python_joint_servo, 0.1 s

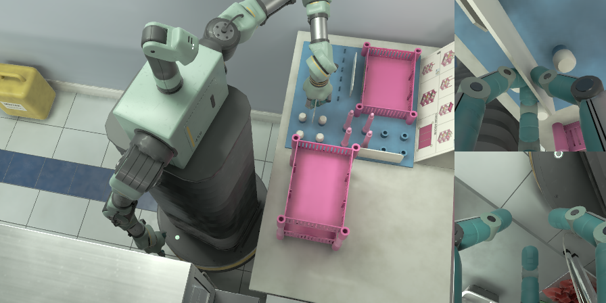R joints -26 11 -8 39 -142 18 119, -71 -290 479, -3 7 -100, 89 46 0, 40, tips 0 -28 147, 24 14 147, -24 14 147. L joints 72 75 -100 133 -138 87 53, 306 346 957, 1 0 -100, 96 28 0, 1, tips 0 9 147, 6 -5 146, -6 -5 146. Torso joints 502. Base. Camera 525 -447 2428, -25 31 -92, 88 47 -8
right.servo_j([-0.460, 0.193, -0.142, 0.673, -2.475, 0.315, 2.070])
right.gripper.move(0.040)
right.move_thumb(0.000, -0.028, 0.147)
right.move_index(0.024, 0.014, 0.147)
right.move_middle(-0.024, 0.014, 0.147)
left.servo_j([1.264, 1.318, -1.754, 2.324, -2.417, 1.520, 0.917])
left.gripper.move(0.001)
left.move_thumb(0.000, 0.009, 0.147)
left.move_index(0.006, -0.005, 0.146)
left.move_middle(-0.006, -0.005, 0.146)
torso.move(0.502)
base.move(0.000, 0.000, 0.000)

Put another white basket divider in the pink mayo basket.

right.servo_j([-0.461, 0.193, -0.141, 0.674, -2.477, 0.316, 2.071])
left.servo_j([1.418, 1.317, -1.679, 2.372, -2.310, 1.713, 0.794])
left.gripper.move(0.000)
left.move_thumb(0.000, -0.002, 0.141)
left.move_index(-0.004, 0.002, 0.139)
left.move_middle(0.005, 0.004, 0.139)
